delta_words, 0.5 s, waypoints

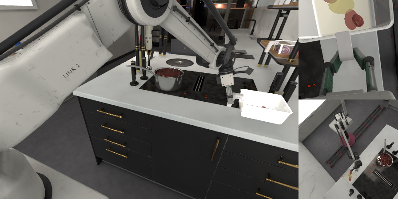R 419 407 659, 33 93 -14, -40 0 -92, 24. Camera 506, 0 52 85, 100 1 0

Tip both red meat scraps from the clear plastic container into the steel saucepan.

R left 4 up 10 away 2 tipaway 0 close 24
